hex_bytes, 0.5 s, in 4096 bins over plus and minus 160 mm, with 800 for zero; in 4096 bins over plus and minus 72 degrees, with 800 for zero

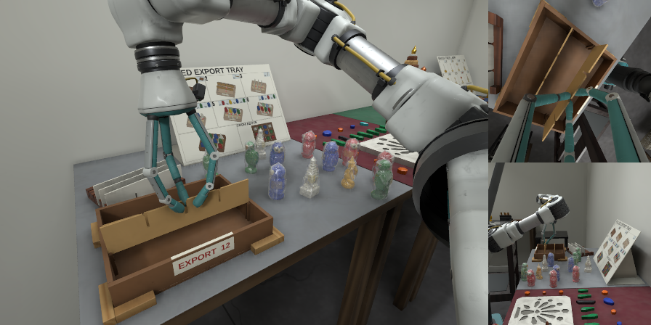R -97 229 351, 11 99 -14, 55 -17 -82, 10, tips 0 -3 197, 14 8 199, -14 7 200. Base. Camera 320, 0 41 91, 100 1 0

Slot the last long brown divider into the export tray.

8107EC8478017DD7F9F65800800800800800800800800800800800800
